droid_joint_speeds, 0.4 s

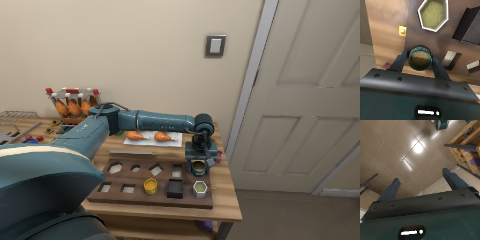R joints 143 81 -111 111 -70 116 -146, 330 -399 330, 0 0 -100, 0 100 0, 110. L joints 71 46 -83 105 -104 86 -90, 439 190 47, -1 -1 -100, -52 85 0, 63. Torso joints 337. Base. Head 34 34. Camera 102 50 523, 68 46 -57, 56 -83 0

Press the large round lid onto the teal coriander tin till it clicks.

[0.00, 0.00, 0.00, 0.00, 0.00, 0.00, 0.00, 0.00, 0.18, 0.00, 0.08, -0.15, 0.11, 0.14, -0.26, 0.43, 0.000, 0.000, 0.000, 0.000, 0.00, 0.00]
